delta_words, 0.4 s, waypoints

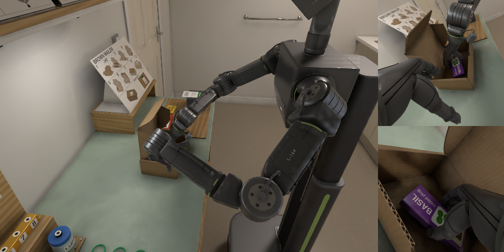R -104 718 835, 1 100 0, -98 1 -18, 45, tips 12 7 104, 17 65 105, 3 64 105, -11 63 102, -23 61 92. L -88 579 646, 13 98 15, 38 9 -92, 81, tips 13 10 103, 18 -89 104, 3 -89 106, -11 -90 102, -24 -88 86. Base. Camera 1599, 0 56 83, 100 1 0

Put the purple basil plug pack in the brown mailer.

R down 12 tipaway 0 close 15t501521497i500490498m500494499r500497500l500500500 L right 0t500500500i500500500m500500500r500500500l501501500 B500501500
